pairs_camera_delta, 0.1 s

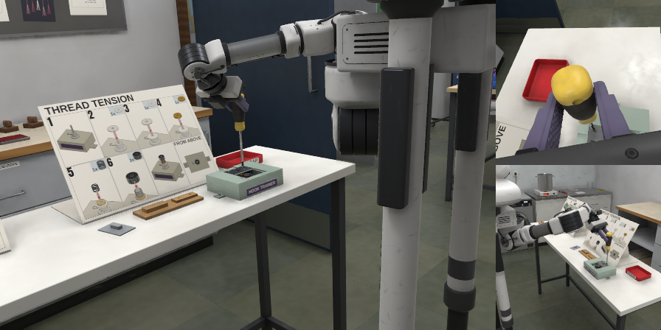R -27 -155 1254, 42 34 84, 88 7 -47, 32. Camera 1259, -7 -96 -28

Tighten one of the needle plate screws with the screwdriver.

position x=-2 y=+2 z=+1 rotation rx=-0.1 ry=+9.3 rz=+3.9 grip=-31
